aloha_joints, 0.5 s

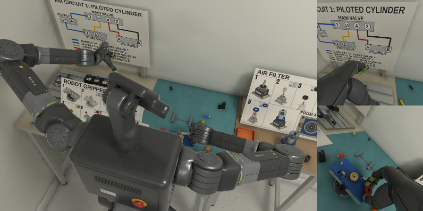R joints 61 56 -96 133 21 -67 77, 343 -151 84, -1 1 -100, 97 26 0, 17, tips 15 30 124, 24 61 126, 6 63 125, -10 43 56, -22 42 51. L joints -41 124 21 111 49 -24 125, 531 302 271, 29 -51 -81, -87 -50 0, 96, tips 15 12 123, 21 -106 124, 4 -106 125, -13 -107 122, -28 -104 102. Torso joints 380. Base. Camera -355 -198 1159, 61 19 -77, 30 -95 0
[-0.719, 2.163, 0.372, 1.934, 0.847, -0.410, 2.175, 1.00, 0.015, 0.012, 0.123, 0.021, -0.106, 0.124, 0.004, -0.106, 0.125, -0.013, -0.107, 0.122, -0.028, -0.104, 0.102, 1.066, 0.979, -1.674, 2.326, 0.369, -1.173, 1.336, 0.17, 0.015, 0.030, 0.124, 0.024, 0.061, 0.126, 0.006, 0.063, 0.125, -0.010, 0.043, 0.056, -0.022, 0.042, 0.051, 0.380, 0.000, 0.000, 0.000]

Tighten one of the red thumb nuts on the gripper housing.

[-0.724, 2.161, 0.375, 1.933, 0.842, -0.411, 2.177, 1.00, 0.015, 0.012, 0.123, 0.021, -0.106, 0.124, 0.004, -0.106, 0.125, -0.013, -0.107, 0.122, -0.028, -0.104, 0.102, 0.983, 0.607, -1.561, 2.196, 0.485, -2.011, 2.211, 0.02, 0.018, 0.045, 0.120, 0.022, 0.054, 0.123, 0.006, 0.058, 0.123, -0.011, 0.042, 0.056, -0.022, 0.042, 0.051, 0.381, 0.000, 0.000, 0.000]
